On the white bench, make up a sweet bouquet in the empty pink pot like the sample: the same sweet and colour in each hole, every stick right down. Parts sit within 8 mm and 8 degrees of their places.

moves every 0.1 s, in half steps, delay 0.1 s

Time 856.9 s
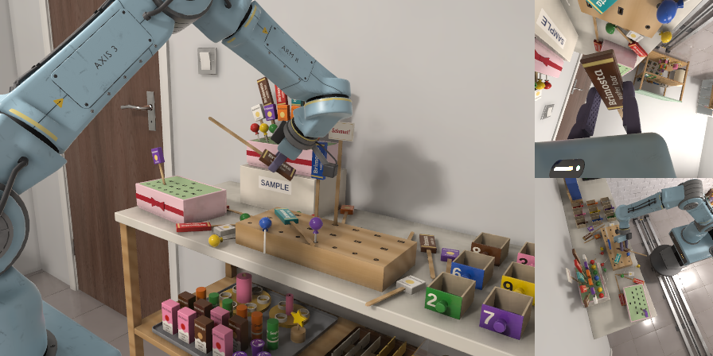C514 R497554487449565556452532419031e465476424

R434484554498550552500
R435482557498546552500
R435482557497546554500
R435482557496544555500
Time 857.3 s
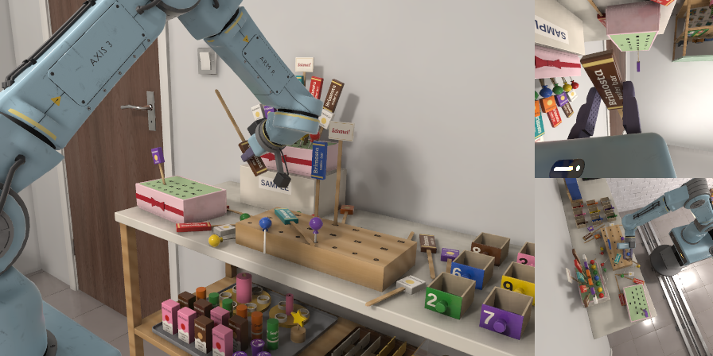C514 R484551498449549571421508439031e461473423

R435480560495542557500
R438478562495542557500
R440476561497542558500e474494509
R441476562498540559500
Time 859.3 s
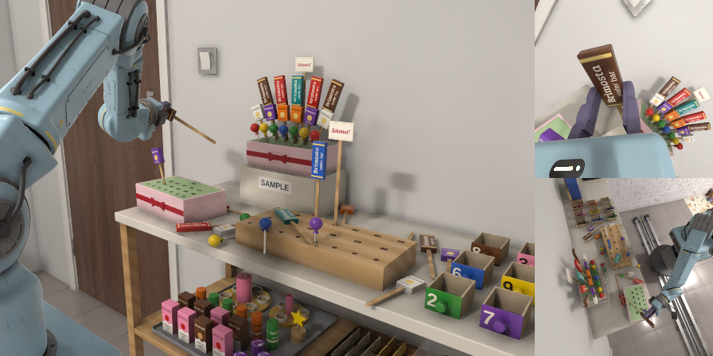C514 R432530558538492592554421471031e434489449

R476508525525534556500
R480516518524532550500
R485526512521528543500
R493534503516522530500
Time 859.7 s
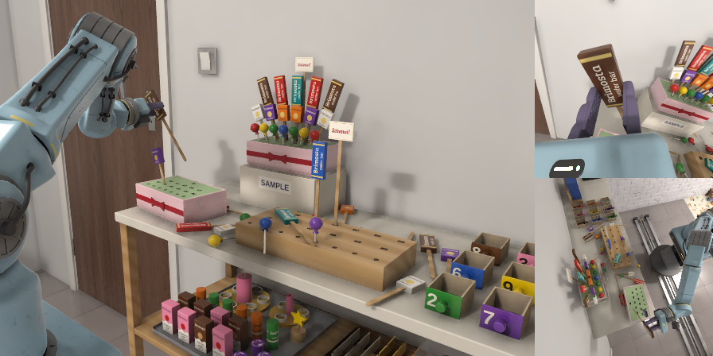C514 R427532563562497579569454444031e426500457

R499538497511518520500
R502526497504510508500
hold
hold
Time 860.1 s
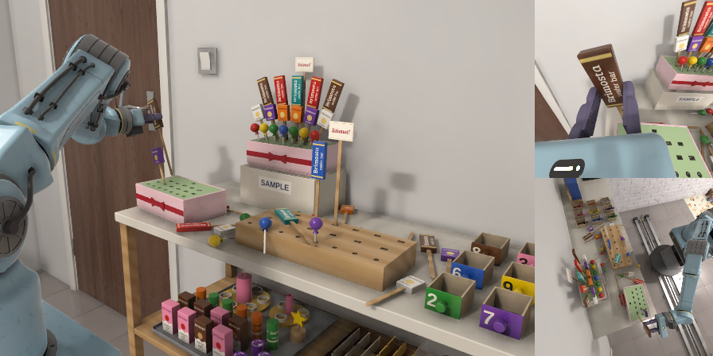C514 R427539563570501571567466434031e424505460

R500498500500500500500
hold
R494502498
R489506495
R493512493
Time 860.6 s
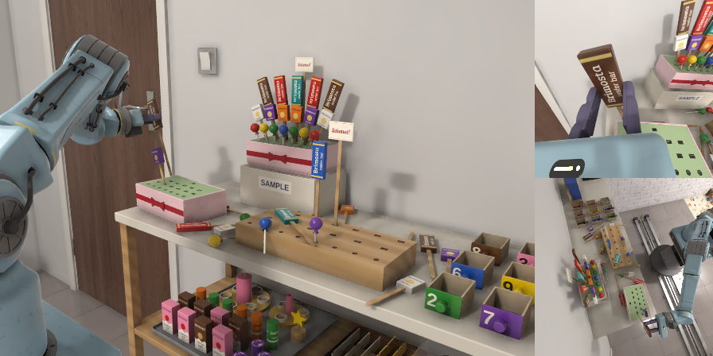C514 R426539562570501571567466434031e423505460

R502514494
R508518496
R506520495
R506526495
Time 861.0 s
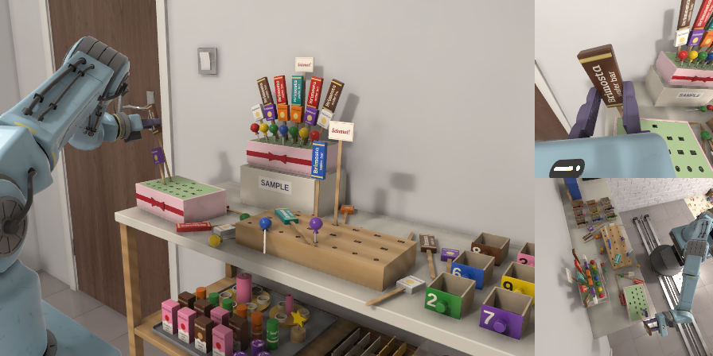C514 R427543561570501571567466434031e424506460

R507532493
R508536491
R507534493
R505522496
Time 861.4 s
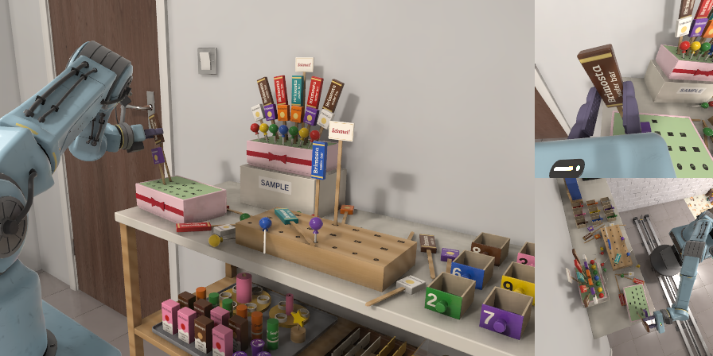C514 R428550559570501571567466434031e425508461

R502512497
hold
hold
hold
R499500502502500501510
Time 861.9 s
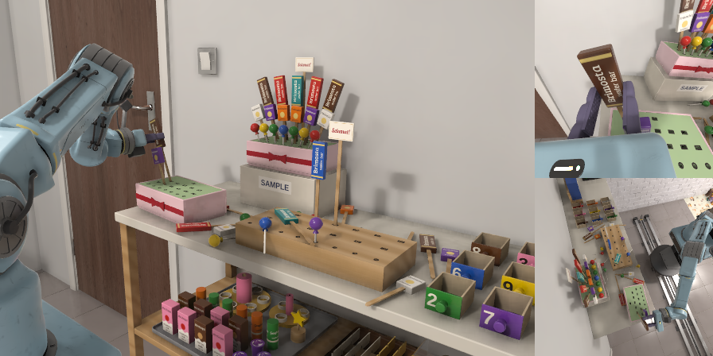C514 R429551559570501571567466434031e425509461

R499500502502500501505
hold
hold
R496500492
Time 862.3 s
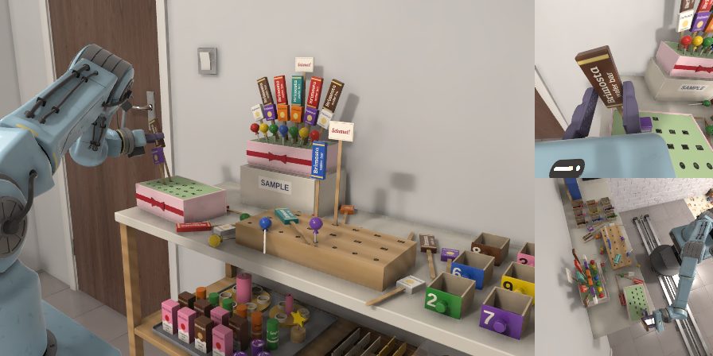C514 R428551559570500571567467434036e425509461

R487500484
R476498474
R469498467
R471492454495498504500
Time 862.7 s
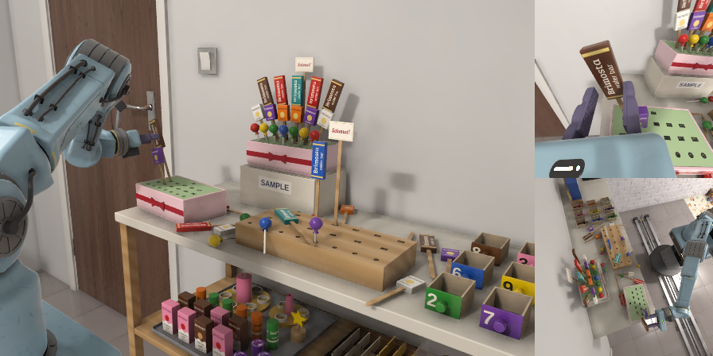C514 R424551554570500571567467434036e423505460

R487478438489494512500
R522474428487494520500e553418451
R563488425483496525500e576420441
R592502425482496526479e588428434
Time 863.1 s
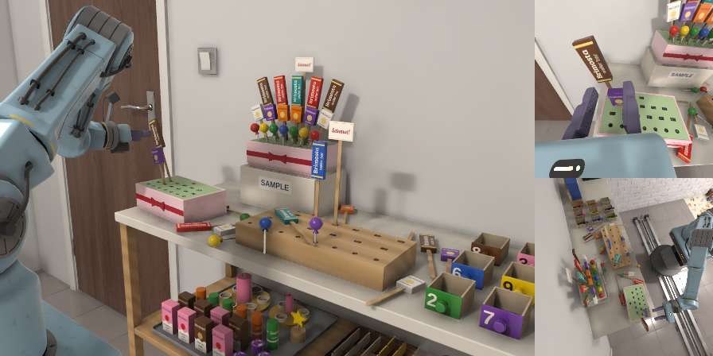C514 R427547539566516574574470440036e433489450

R601506426484498523500e588440431
R603508430487498523500e582450430
R607510432490500522500e578456427
R603508434493500517500e573464428
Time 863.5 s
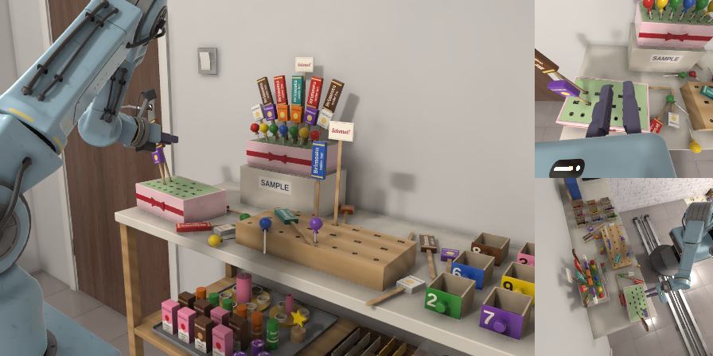C514 R449549524560533572580477444015e450478435

R605508431494500515500e568468425
R602506432497500515500e561472425
R602504432501502513500e559476424
R603504430502502511500e556482424
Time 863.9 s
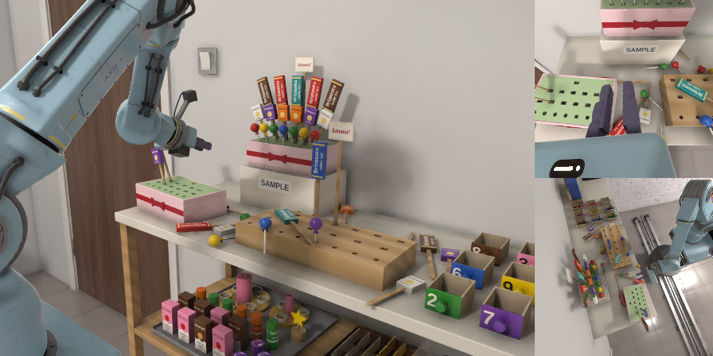C514 R471550509557541572582485444015e464472419

R599502432502502508500e552486424
R603502430503504507500e553492422
R602500432505504506500
R602500429508504503500
